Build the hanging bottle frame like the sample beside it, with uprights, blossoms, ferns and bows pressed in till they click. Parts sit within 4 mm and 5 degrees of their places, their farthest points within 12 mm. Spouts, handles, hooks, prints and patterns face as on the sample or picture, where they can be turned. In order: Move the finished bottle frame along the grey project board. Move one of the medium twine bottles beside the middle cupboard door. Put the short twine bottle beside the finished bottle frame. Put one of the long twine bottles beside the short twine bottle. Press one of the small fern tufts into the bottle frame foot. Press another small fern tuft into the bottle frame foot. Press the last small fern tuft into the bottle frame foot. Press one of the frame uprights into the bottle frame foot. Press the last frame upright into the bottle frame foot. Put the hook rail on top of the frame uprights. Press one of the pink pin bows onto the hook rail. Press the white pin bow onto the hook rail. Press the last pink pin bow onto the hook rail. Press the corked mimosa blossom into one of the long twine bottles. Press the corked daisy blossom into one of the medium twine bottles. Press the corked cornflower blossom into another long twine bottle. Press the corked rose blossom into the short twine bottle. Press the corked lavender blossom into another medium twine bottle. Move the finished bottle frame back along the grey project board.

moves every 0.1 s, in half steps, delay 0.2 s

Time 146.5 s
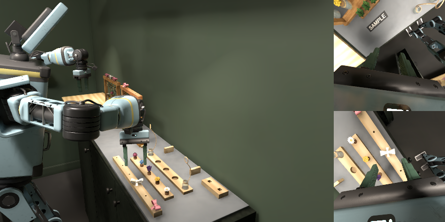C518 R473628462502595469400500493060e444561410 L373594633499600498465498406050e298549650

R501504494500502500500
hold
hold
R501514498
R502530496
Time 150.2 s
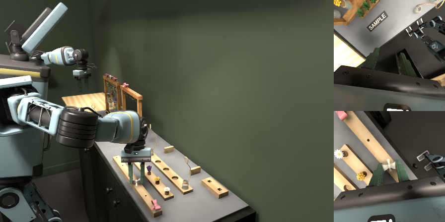C518 R474640457501595469400500497031e443563408 L373594633499600498465498406050e298549650

R498456508500496500500
R497450523500488500500
R493442550499474502500
R490434580499460502500
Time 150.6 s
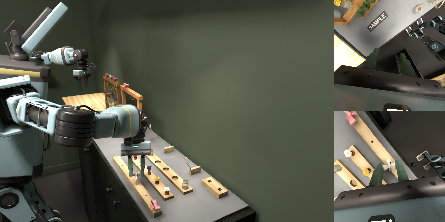C518 R474631458502595469400500494031e443561408 L373594633499600498465498406050e298549650

R486432598498452499500
R484430606500448500500e537460569
R484428606500446500500e535454575
R486426607500446500500e529456577
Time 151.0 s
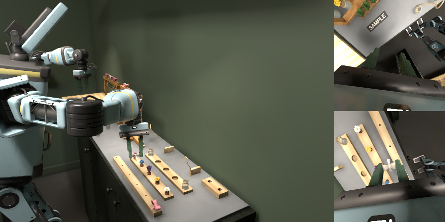C518 R472616476511595471407500464031e450555420 L373594633499600498465498406050e298549650

R484430606499446502500e526462579
R485426608502446501500e518458578
R484432606502448501500e512460580
R484426606500448500500e507460581
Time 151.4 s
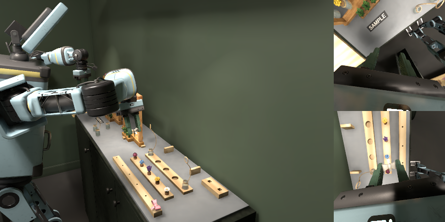C518 R469600499522595477429499429031e456545438 L373594633499600498465498406050e298549650

R483428607500446500500e501460583
R483430607500446500500e496462581
R483430607503446499500e490464580
R480432608502446501500
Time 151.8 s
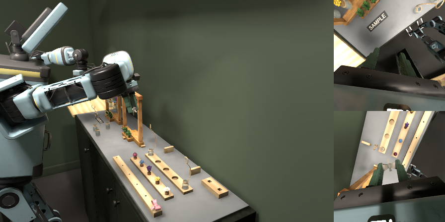C518 R466584523528595488463499407031e456536456 L373594633499600498465498406050e298549650

R480440613500446500500
R479456619500446500500
R478470623503446499500
R478486623503446499500e474498590
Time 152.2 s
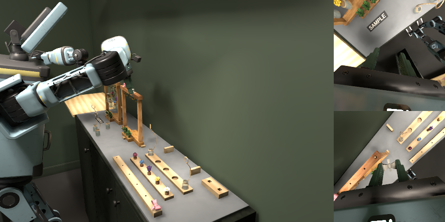C518 R462570547530595500503499400031e453531476 L373594633499600498465498406050e298549650

R480498608501454498500e472502580
R483506585501464498500e476506562
R489512555502476501500
R497526525502488501500
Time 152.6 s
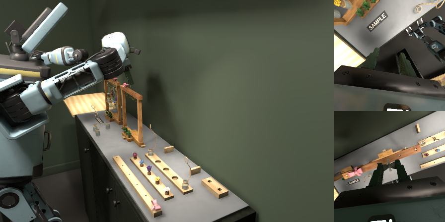C518 R457567572529595511539499408031e447531493 L373594633499600498465498406050e298549650

R500524509
hold
R498502499500500500504
R498500499500500500504
